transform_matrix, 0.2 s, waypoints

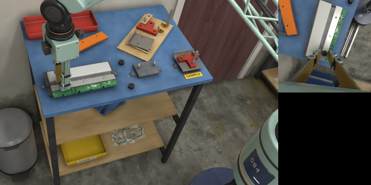R 753 -521 950, 0 0 -100, -16 99 0, 34. Camera 911 261 1869, -35 -54 -76, -91 37 15
matrix: -0.987 -0.160 0.001 0.753 -0.160 0.987 0.000 -0.521 -0.001 0.000 -1.000 0.950; gripper: 0.034

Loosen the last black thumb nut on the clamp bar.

matrix: -0.985 0.175 0.001 0.753 0.175 0.985 0.000 -0.521 -0.001 0.000 -1.000 0.950
